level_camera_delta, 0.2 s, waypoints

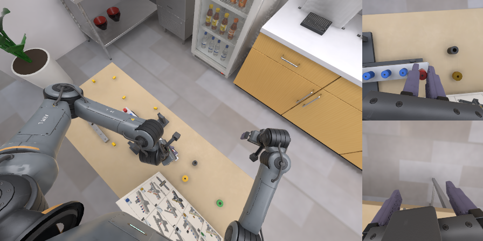R 351 723 172, 9 98 19, 90 0 -44, 94. L -40 710 121, 28 94 19, 55 1 -84, 18. Base. Head 26 69. Camera 1687, 0 93 36, 100 0 0

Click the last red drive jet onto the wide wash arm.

R499500500500500500500 L501526498500500499482 B500500500
